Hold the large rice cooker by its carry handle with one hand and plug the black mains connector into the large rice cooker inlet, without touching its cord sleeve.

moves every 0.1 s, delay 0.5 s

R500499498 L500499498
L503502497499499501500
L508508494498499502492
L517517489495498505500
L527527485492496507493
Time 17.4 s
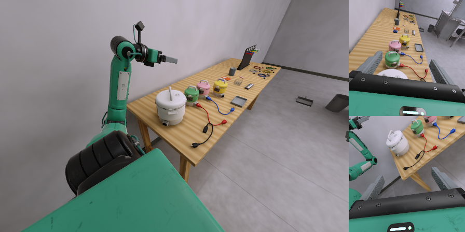C541 R612560300444542571582540541110e633601196 L492542407573531561566495425110e422610358

L532532482490495509500
L533534481490495509494
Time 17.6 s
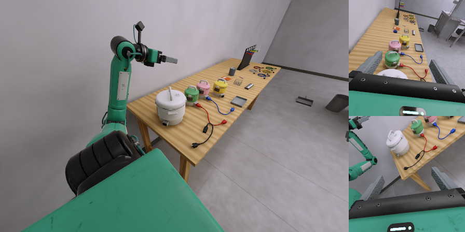C541 R612560300444542571582540541110e633601196 L493542407572532561566495425110e422610358

L532535481490495509500
L532536481489495509494
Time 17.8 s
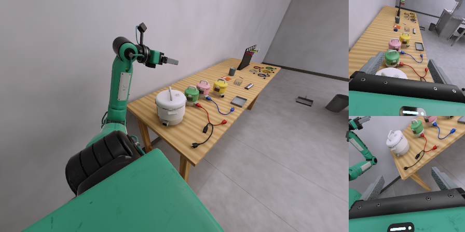C541 R612560300444542571582540541110e633601196 L496546405570536561567495426102e421609358

L531537482489495508500
L530538483490495508495e502466515
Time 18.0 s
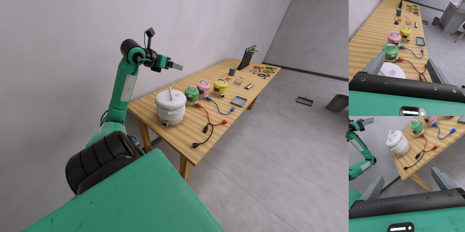C541 R612560300444542571582540541110e633601196 L503553402565545561570494429095e419606359

L527540485490495508500e512476515
L526541486490495508494e526495515
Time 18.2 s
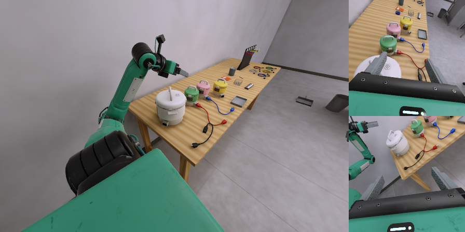C541 R612560300444542571582540541110e633601196 L510560398560554560573494432089e418602360

L526542487490496508500e538514513
L525542487491496508495e543526509
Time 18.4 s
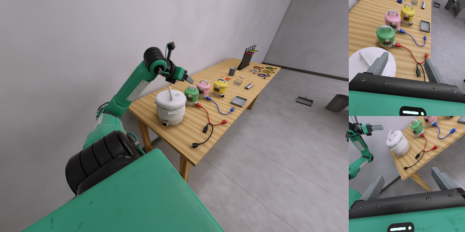C541 R612560300444542571582540541110e633601196 L517568395554562557576493436083e417594363

L524543488491496508500
L523544488491496508495e534518504
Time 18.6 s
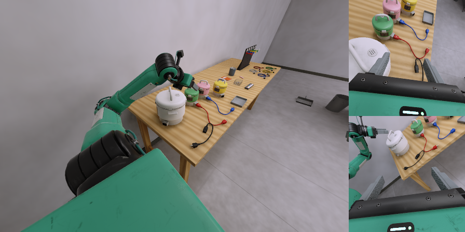C541 R612559300444542571582540541110e633601196 L523577392548569555579493439078e418589366

R499499498 L522544489491496507500e529512503
L522544490491496507495e526508503
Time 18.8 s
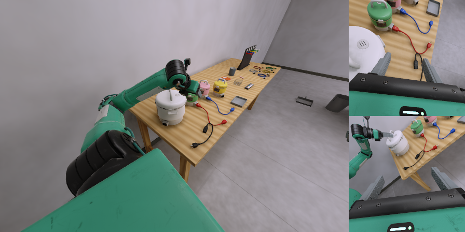C541 R612559300444542571582540541110e633601196 L528586389542575551582494443072e425591369

L522544490491496507500e527509502
L521543491492496507500e529514499
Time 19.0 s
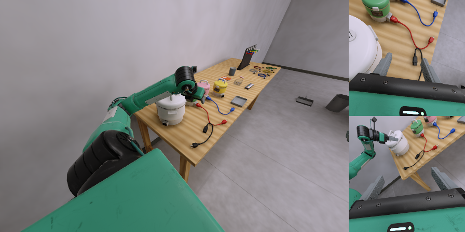C541 R612559300444542571582540541110e633601196 L533596387535581547584495445067e434597370

L517537491493496506500e525515498
L513526493495497504500e517504501
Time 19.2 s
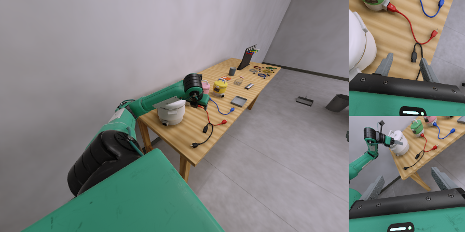C541 R612559300444542571582540541110e632601196 L538605385529586542586496448062e439599371

L507514496497499502500e509497503
L502505498499500501497e504497502
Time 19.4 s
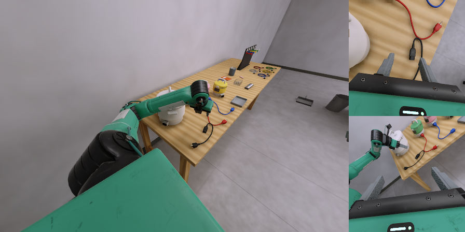C541 R612560300444542571582540541110e632601196 L543615383523590537587498451057e445601372

L499500498500500500497
L499498499
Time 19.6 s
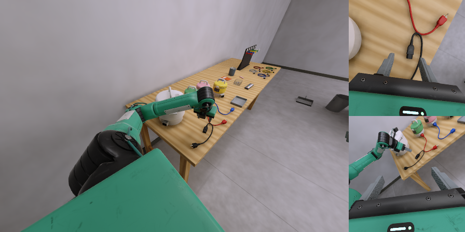C541 R612560300444542571582540541110e632601196 L547624381518593533589499454057e450604371

hold
hold
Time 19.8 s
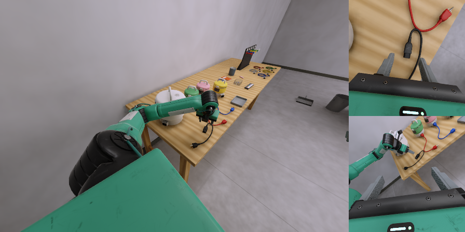C541 R611560300444542571582540541110e632601196 L549627380516594531589500455057e452603372

hold
hold
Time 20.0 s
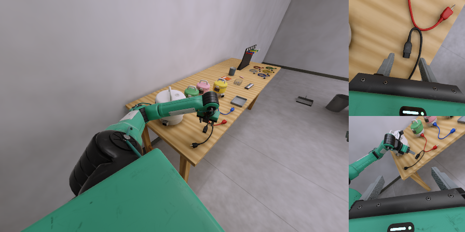C541 R611559300444542571582540541110e632601196 L549628380515594531589500455054e452603372

hold
L499498498
hold
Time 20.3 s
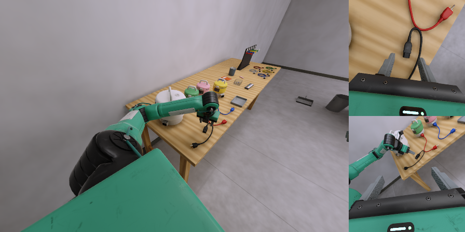C541 R612560300444542571582540541110e632601196 L549627380516594531589500455054e452603372

hold
L500499500
L501503501
L502509503500500500494
L504518506500501500500
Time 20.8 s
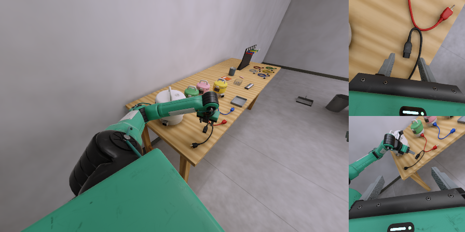C541 R612560300444542571582540541110e632601196 L549627380516594531589500455054e452603372

L506524509500501500495
L506524508500501500500
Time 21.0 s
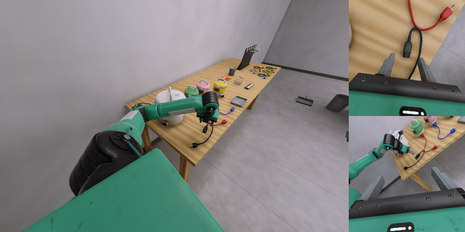C541 R612560300444542571582540541110e632601196 L549627380516594531589500455054e452603372

L504520507500501500497
L503516505
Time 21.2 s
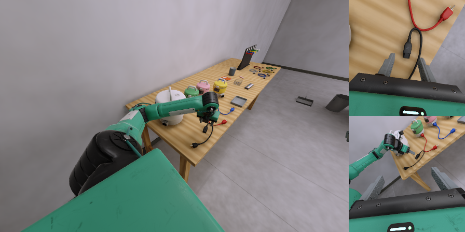C541 R612560300444542571582540541110e632601196 L549629381515594531589500455048e452603372

L502513504
L501510503
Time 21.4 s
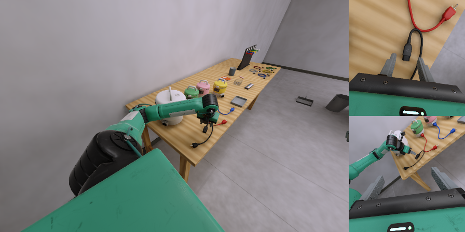C541 R612560300444542571582540541110e632601196 L551634383516594530589500454043e452605371

L501506501
L500503500
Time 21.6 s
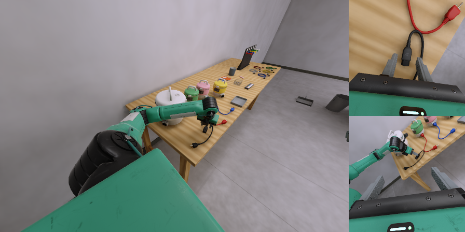C541 R612560300444542571582540541110e632601196 L552639385516594530589500454040e452606370

L500500499500500500497
L499499499500500500497
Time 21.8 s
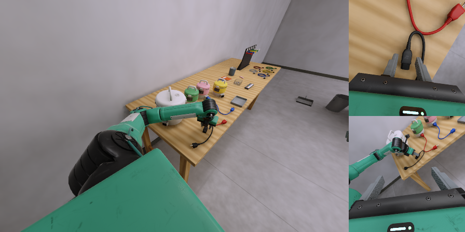C541 R611560300444542571582540541110e632601196 L552642386516594530589500454040e452607370

L500499499500500500463
hold
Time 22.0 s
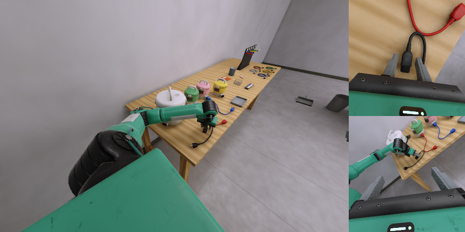C541 R611560300444542571582540541110e632601196 L553644386516594530589500454040e452608369

hold
hold
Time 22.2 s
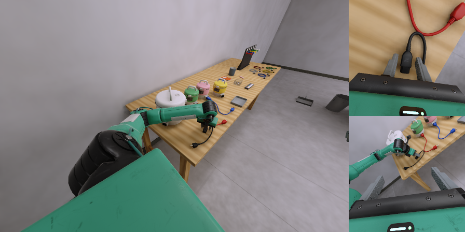C541 R612560300444542571582540541110e632601196 L553644386516594530589500454037e452608369

L499498499
L498494497501504500500
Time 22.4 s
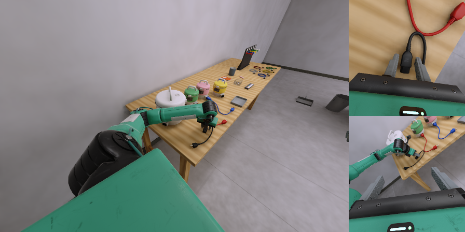C541 R612560300444542571582540541110e632601196 L553644386516594530589500454024e452608369

L498490495501508500500
L497486493500513500500
L496486491499517500500
L495489491499519500500
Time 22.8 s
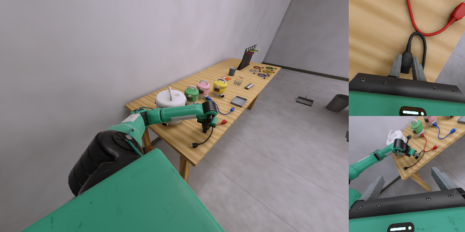C541 R612560300444542571582540541110e632601196 L553644386516594530589500454023e452608369

L495492491500520500500
L495494491500520500500
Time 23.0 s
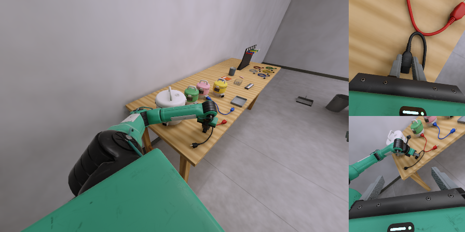C541 R612560300444542571582540541110e632601196 L552643386517594530587501450023e451607370

L496495490500520500500
L496496490500519500500
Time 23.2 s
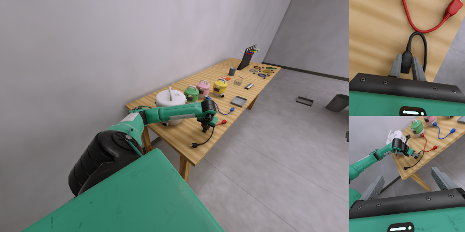C541 R611560300444542571582540541110e632601196 L552640384520594528581500442023e448604371

L495497490500519500500
L495498490499520500500
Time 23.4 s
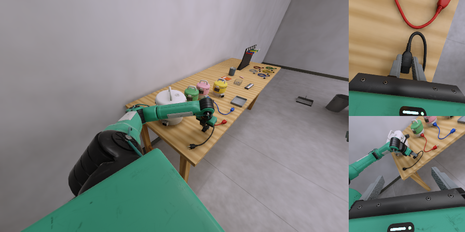C541 R612560300444542571582540541110e632601196 L551639383523594525572500431023e445602371

L496498491499520500500
L496498491500519500500
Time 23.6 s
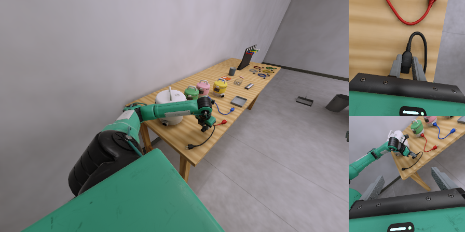C541 R612560300444542571582540541110e632601196 L550637381527594521561501421023e443600371

L496499490500519500500
L495500490500520500500
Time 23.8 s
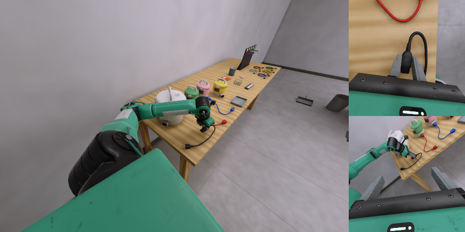C541 R612560300444542571582540541110e632601196 L549637379529594518550501413023e440599371

L495500490499520500500
L495500490499519500500
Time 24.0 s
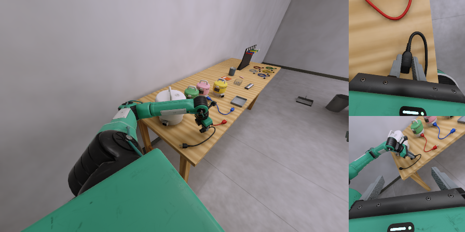C541 R612560300444542571582540541110e632601196 L548637377532594512536500407023e438597371

L495501490500519500500
L495501490500519500500
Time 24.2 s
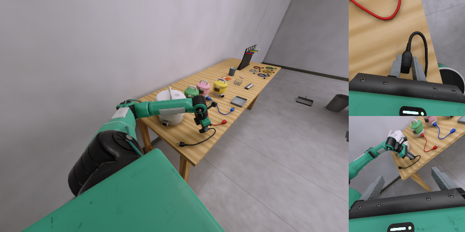C541 R612560300444542571582540541110e632601196 L547637375533594508523500403023e436596371

L495502490500520500500
L496502491500520500500
